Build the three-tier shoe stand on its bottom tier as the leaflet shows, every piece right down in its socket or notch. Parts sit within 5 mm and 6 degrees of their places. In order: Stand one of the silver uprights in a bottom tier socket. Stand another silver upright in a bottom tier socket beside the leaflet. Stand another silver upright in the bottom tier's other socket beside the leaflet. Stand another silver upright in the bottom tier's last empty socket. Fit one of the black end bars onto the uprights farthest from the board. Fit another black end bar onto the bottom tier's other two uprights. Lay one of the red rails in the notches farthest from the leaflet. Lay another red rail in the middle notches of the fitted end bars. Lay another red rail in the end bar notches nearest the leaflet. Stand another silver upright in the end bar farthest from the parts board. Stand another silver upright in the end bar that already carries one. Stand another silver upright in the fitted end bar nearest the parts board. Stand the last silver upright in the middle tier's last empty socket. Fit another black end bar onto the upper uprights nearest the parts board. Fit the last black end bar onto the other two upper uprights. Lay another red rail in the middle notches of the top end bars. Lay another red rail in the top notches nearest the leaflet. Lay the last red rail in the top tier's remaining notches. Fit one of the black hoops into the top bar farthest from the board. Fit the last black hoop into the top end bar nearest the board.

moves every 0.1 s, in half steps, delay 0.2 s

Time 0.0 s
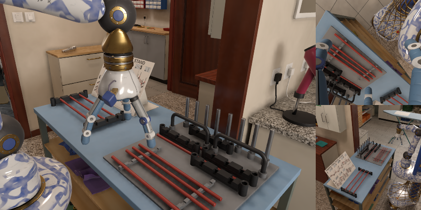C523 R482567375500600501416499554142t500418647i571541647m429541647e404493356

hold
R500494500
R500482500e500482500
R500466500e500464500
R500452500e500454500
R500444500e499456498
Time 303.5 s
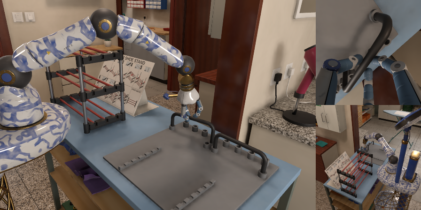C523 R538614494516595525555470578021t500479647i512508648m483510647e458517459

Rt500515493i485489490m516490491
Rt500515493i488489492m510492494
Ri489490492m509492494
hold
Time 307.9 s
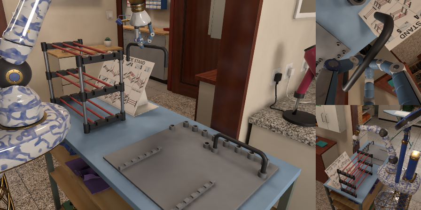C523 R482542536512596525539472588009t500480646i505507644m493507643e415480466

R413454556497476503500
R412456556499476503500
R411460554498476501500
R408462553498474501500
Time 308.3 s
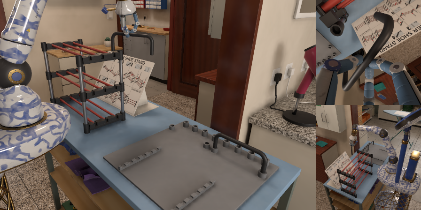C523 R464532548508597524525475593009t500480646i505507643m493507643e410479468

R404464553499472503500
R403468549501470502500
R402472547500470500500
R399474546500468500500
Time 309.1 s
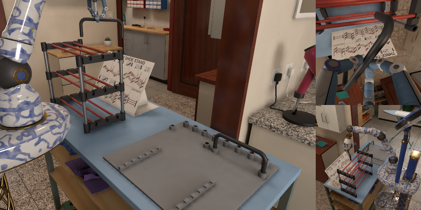C523 R423519568498597524485476596009t500480646i505507643m493507643e403481478

R390502538503468501500
R394504535503468501500
R394510535503470501500
R393518533503470501500
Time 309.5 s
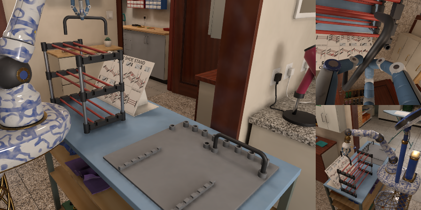C523 R401518576492597524464475590009t500480646i505507643m493507643e399483485

R398522529504470501500
R417520524504472501500
R440518517504478501500
R463514511503484501500
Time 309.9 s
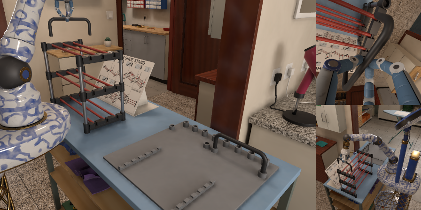C523 R379521583487596523445474579009t500480646i505507643m493507643e393487492

R479510505503488501500
R492504503501492502500
hold
hold
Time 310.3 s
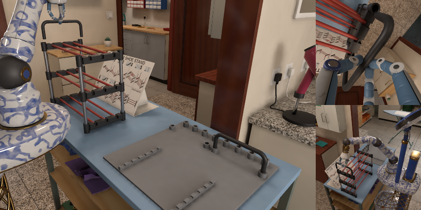C523 R369524585483596523436472571009t500480646i505507643m493507643e391489494

hold
R499498498
R498500494502500499500
R497500491
R496498489501498497500
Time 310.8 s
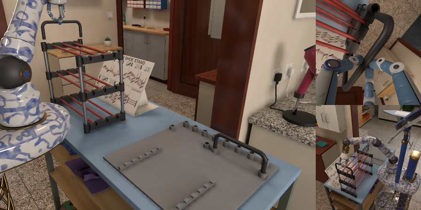C523 R369524585482596522435472570009t500480646i505507643m493507643e391489495

R494500489
R495504491
R497506492
R499508496
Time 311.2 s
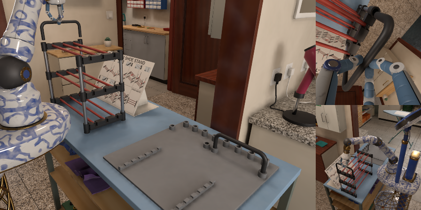C523 R368525584483596523434472569009t500480646i505507643m493507643e391487492

R500510500
R500512500
R502512499
R502510499
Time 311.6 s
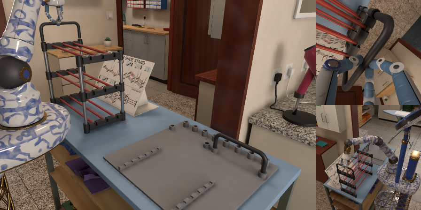C523 R368527583483596523433472569009t500480646i505507643m493507643e391486491

R502510499
R500510500
R500510500
R499512498
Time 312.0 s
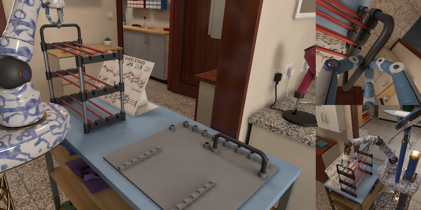C523 R368529583483596523434472569009t500480646i505507643m493506643e391485490

R499512498
R500510500
R502508499
hold
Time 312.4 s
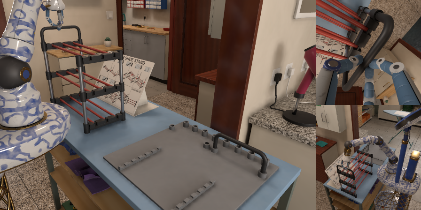C523 R368532583483596523434472569009t500480646i505507643m493506643e392485489

hold
hold
Rt500510496i493493495m506495496
Rt500503499i498498499m502498499
Rt500499500i501500500m499500500
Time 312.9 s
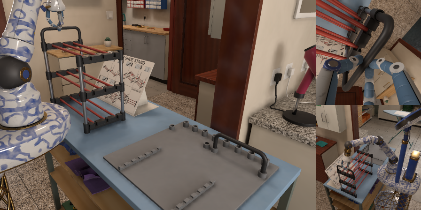C523 R368532583483596523434472569011t500480647i505508644m492507643e392485489

Rt500499500i501501500m499501500
Rt500498500i502501500m498501500
Rt500498500i502501500m498501500
Rt500495500i509503501m493503501
Rt500495500i513504502m490504503
Rt500498500i512503502m491503503
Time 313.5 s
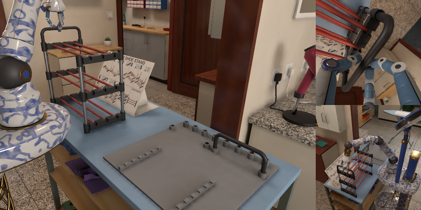C523 R368533583484596523434472569016t500477647i507509644m490508643e392485489

Rt500501500i508502502m493502502
R500496500i504501501m496501501
R501480497
R502466495t500498500i503501501m497501501
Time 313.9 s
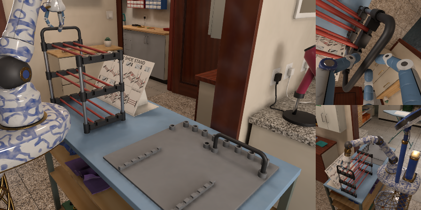C523 R368533583484596523434472569032t500474647i520512646m480512646e392485489

R504458492
R506462492i502501500m498501500
R505478496
hold
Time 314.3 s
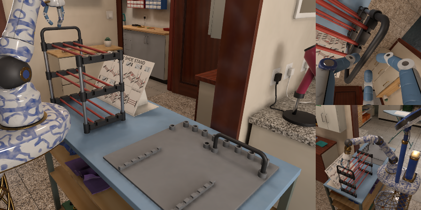C523 R369526581484596523433472569037t500473647i522513647m478513647e391485489

R500500500
hold
hold
hold
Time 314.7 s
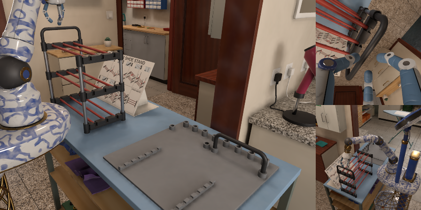C523 R369524581483596523433472569038t500473647i523514646m477513646e391485489

B500497500
B500490500
B500479501
B500469502
B500459502
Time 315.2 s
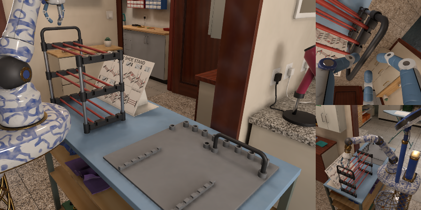C523 R370524580484596523433472569038t500473647i523514646m477513646e392485488

B501452502
B501445502
B500442502
B500438503
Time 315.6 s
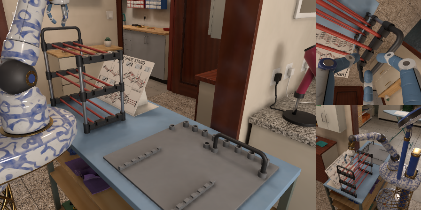C523 R380524568484596523433472569038t500473647i523514646m477513646e403485476

B501439503
B501440502
B500444502
B500451502
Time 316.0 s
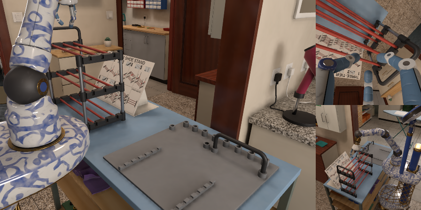C523 R396524550483596523433472568038t500473647i523514646m477513646e419485458

B500457502
B500467501
B500477501
B500487501
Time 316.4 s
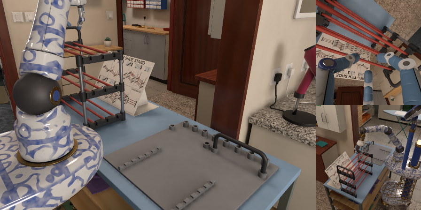C523 R410524534483596523432472568038t500473647i523514646m477513646e433485443

hold
hold
hold
hold
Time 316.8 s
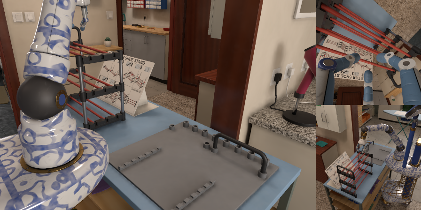C523 R413524529483596523432472568038t500473647i523514646m477513646e438485438

R521510488
R545520476
R571530460
R585538453
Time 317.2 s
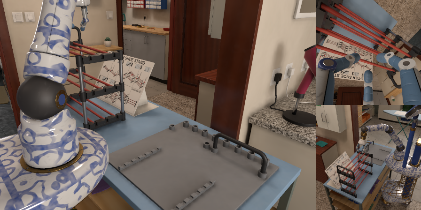C523 R415525529483596523432472568038t500473647i523514646m477513646e438484437

R590544449498504501500
R592544449496510501500
R594544448494516502500
R592544449492522503500
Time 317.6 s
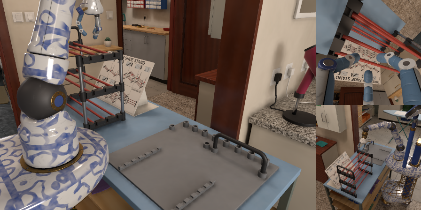C523 R431533520483596523433472568038t500473647i523514646m477513646e443478425

R592546449491528503500
R592546449488530502500
R592546449488532502500
R590546449490532501500
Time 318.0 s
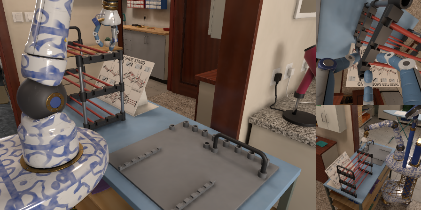C523 R450543510484596522445473579038t500473647i523514646m477513646e445476417

R590546448492532501500
R590546448490532501500
R592544449490534501500
R592546449492534501500
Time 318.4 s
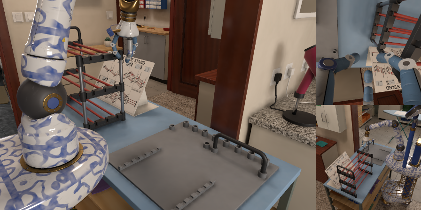C523 R469553499487597518465478591038t500473647i523514646m477513646e448475414

R592546447492534501500
R592546447492534501500
R592544449491534499500
R590544449491532499500
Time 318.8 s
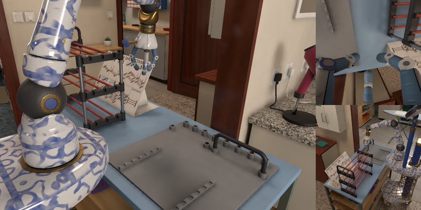C523 R489562489489598515488484598038t500473647i523514646m477513646e454477414

R590544449491532499500
R590544449493532498500
R592546449493532498500
R592544449493532498500
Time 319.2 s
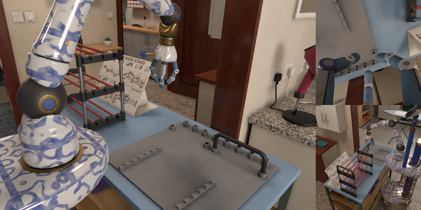C523 R508572478492599511512490599038t500473647i523514646m477513646e462480416

R592544449493532498500
R590542449494532496500
R590542449494530496500
R592544449494530496500
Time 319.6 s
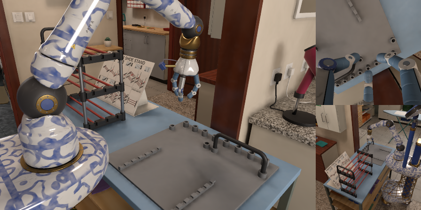C523 R528581468494600508535495594038t500473647i523514646m477513646e472486418

R594544448495528498500
R594544448495528498500
R592542449496528495500
R591542451496528495500
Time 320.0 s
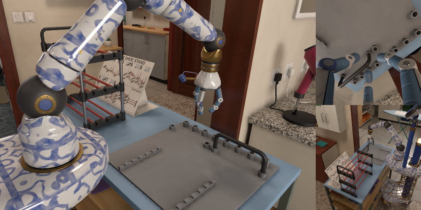C523 R547590458497600505554498584038t500473647i523514646m477513646e484495420

R593542451496526495500
R589542456496520495500
R568536466499512496500
R548526475
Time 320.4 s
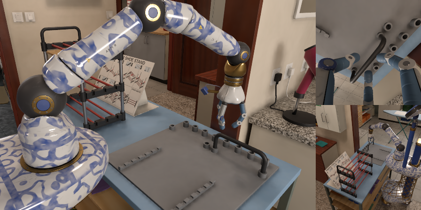C523 R567599447499600502570499572038t500473647i523514646m477513646e496508420

R526514489
hold
hold
hold
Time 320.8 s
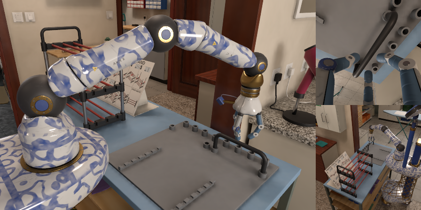C523 R578605441500600502574499568038t500473647i523514646m477513646e504519418

R503520508500500500500
R505540515
R507546514
R502538506
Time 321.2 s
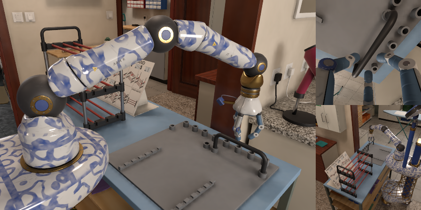C523 R578606442500600502573499568038t500473647i523514646m477513646e504520418

R500522500
hold
hold
Rt500503500i498499500m502499500
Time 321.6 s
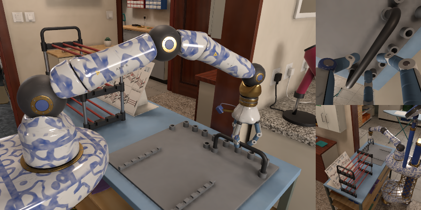C523 R579614444500600502574499568038t500473647i523514646m477513646e506525419

Rt500506500i496497500m504498500
hold
Rt500506500i496497500m504498500
Rt500506500i496498500m504498500
Rt500506500i496498500m504498500
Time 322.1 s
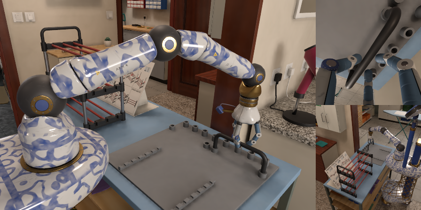C523 R579614444500600502574499568030t500478647i520512647m480512646e506525419

Rt500501500i495497500m504498500
Rm499500500
Ri495496499
Ri494496499
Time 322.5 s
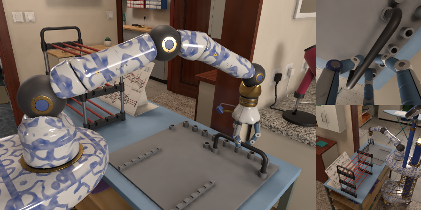C523 R579614444500600502574499568023t500481648i517511647m483511647e506525419

Rt500501499m499500500
Ri495496499
Ri495495499
Ri495495499
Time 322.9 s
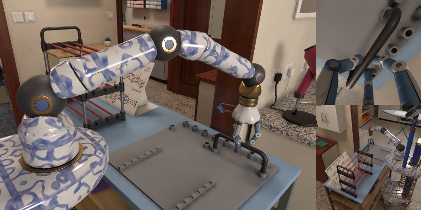C523 R579614444500600502574499568022t500480648i513509647m482511647e506525419

Ri494495499
Ri494495499
Rm501500500
Rt500508497i492493494m507496497
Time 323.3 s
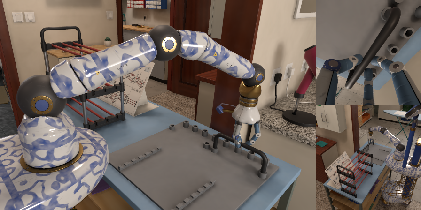C523 R579614444500600502574499568021t500479647i510507648m482511647e506525419

Rt500513495i487490490m513492494
Rt500516493i483488487m516491491
R500498500i486488489m511493494
R500488500t500515493i487488490m509494495
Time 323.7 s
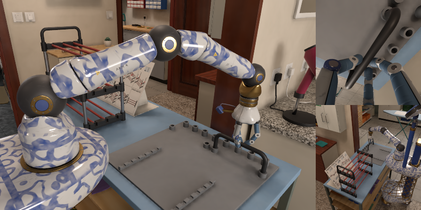C523 R579614443500600502574499568014t500480647i505507647m487508645e506525419

R500478500
R500472500501502502500m508494495
R500472500
R500472500
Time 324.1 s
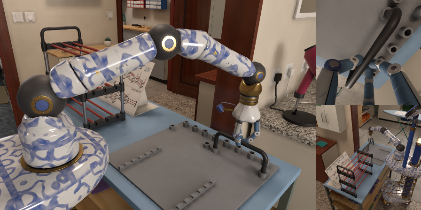C523 R579612443500600502573499568010t500480647i503507645m491507643e505524419

R498474501
R500482500
hold
hold
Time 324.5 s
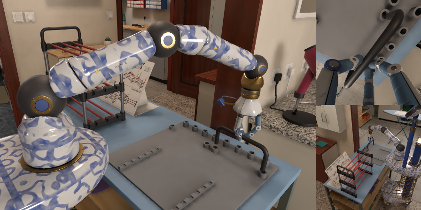C523 R579606444499600502574499567010t500480647i503507645m491506643e505522419

hold
R478486510
R457474521500498500500
R432458534500490500500
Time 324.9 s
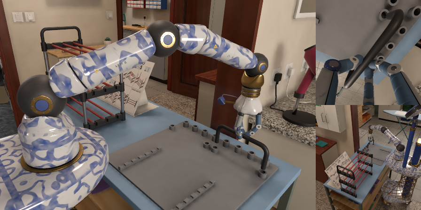C523 R579606443499600502574499567010t500480647i503507645m491506643e505522419

R419450541500482500500
R412442545500474500500
R412440545500470500500
R410438546501466502500
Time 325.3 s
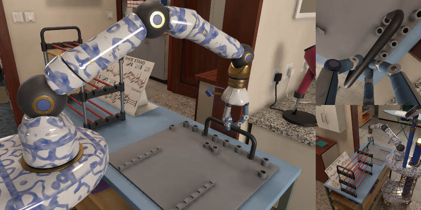C523 R566598450500600502569499572010t500480647i503507645m491506643e495508421

R410436546499466503500
R412436545499466503500
R415436547499466503500
R415436547499466503500
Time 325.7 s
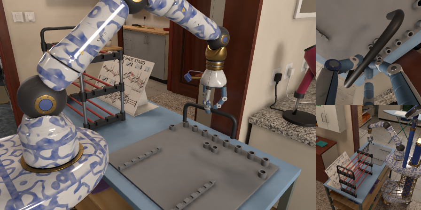C523 R548586459500600502551498586010t500480647i503507645m491506643e482494421

R415434547498466501500
R414434545500466500500
R414434545501466502500
R413434547499464503500i489487491
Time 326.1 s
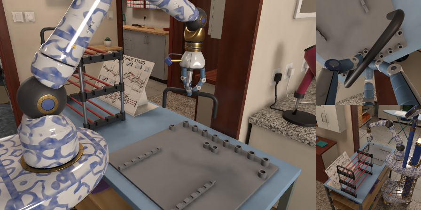C523 R530573468500600501529499596010t500480647i503507645m491506643e470485419

R415436547498464501500
R415436547498464501500
R415438547499466503500
R415438547499466503500
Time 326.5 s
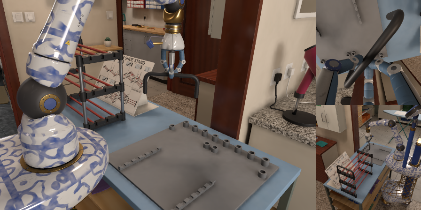C523 R512559478501600501504499600010t500480647i503507645m491506643e459479417

R413440547500464500500
R411440548500464500500
R411444548498466501500
R411446550498466501500
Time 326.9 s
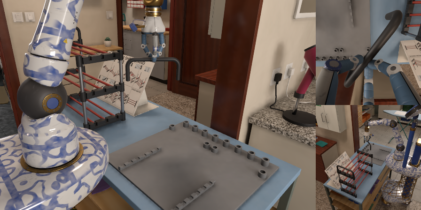C523 R494546487501600501478500598009t500481647i502506645m491506643e452477417

R409448549499464503500
R405450550499464503500
R405456550500466500500
R403462551500466500500
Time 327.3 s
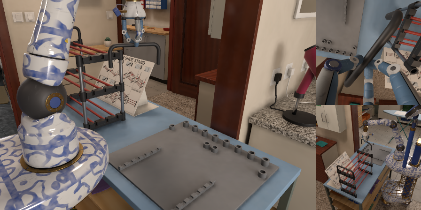C523 R475535497501600500454501589009t500481647i502506645m491506643e449477420

R403466551500468500500
R405474550500476500500
R412484545500484500500
R433496532
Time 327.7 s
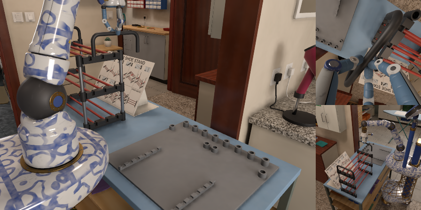C523 R454526507501600499434501575009t500481647i502506645m491506643e446480428

R457502521
R480504509501500502500
hold
R500500500
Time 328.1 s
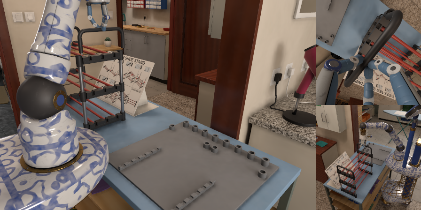C523 R440525514502600499429502570009t500481647i502506645m491506643e442484437

R500498500
hold
R499498496500498500500
R495498491
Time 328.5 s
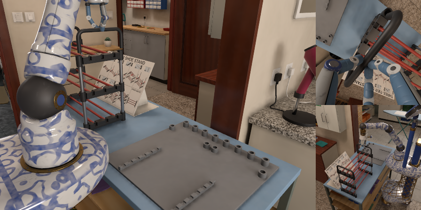C523 R439525514501600499429501570009t500481647i502506645m491506643e442484437

R492500490499498498500
R495504493499498498500
R499508496
R502510499
